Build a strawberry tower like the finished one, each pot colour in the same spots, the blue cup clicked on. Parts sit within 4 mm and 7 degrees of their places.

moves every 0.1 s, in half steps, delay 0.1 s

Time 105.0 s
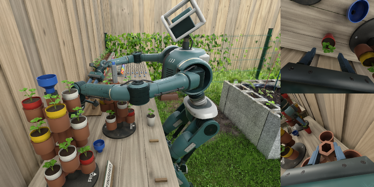C524 R408600511465555424409500542040e492566591 L414622423475597498505500400072e497563395

R536406461500480500500
R539408459500482500500
R543408458500482500500
R543408458500480500500
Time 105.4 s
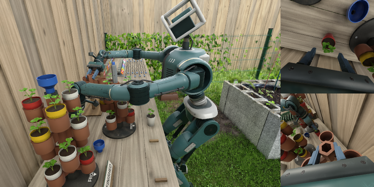C524 R416580502476556420404500529040e490558589 L414622423475597498505500400072e497563395

R543408462498480501500
R544406464498480501500
R547406467500476500500
R548406469500474500500e493454468
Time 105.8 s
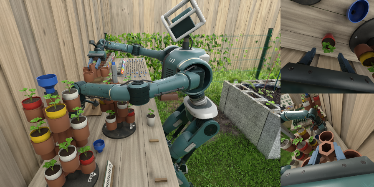C524 R426559494488555417401500514040e488549584 L414622423475597498505500400072e497563395

R548408471500472500500e493452462
R551408472500470500500
R556412468500468500500
R559418460500468500500
